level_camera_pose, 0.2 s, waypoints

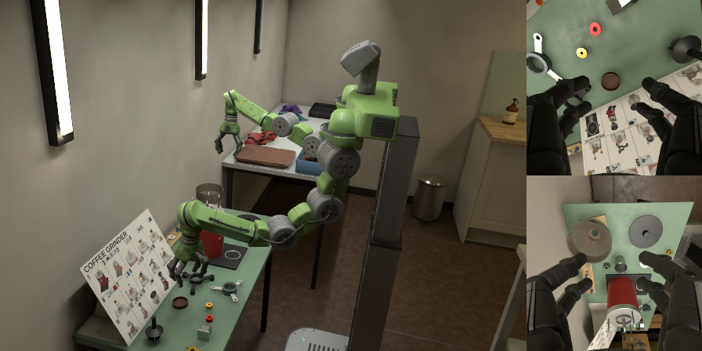R -119 754 2001, -3 99 -14, 97 0 -25, 62, tips 18 -41 147, 18 38 147, -18 38 147, -18 -38 147. L -195 922 1235, -7 99 8, -74 0 -67, 63, tips 18 41 147, 18 -38 147, -18 -38 147, -18 38 147. Base. Camera 1811, 3 40 92, 100 -7 0
R470688750497599486597500475062t500500500i500500500m500500500r500500500 L451731559493599508426500433063t500500500i500500500m500500500r500500500 B500500500

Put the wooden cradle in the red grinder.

R470689750497599486597500475043t500503499i500496499m500496499r500504499 L450736561493599507432501427046t500499500i500502500m500502500r500498500 B500499501
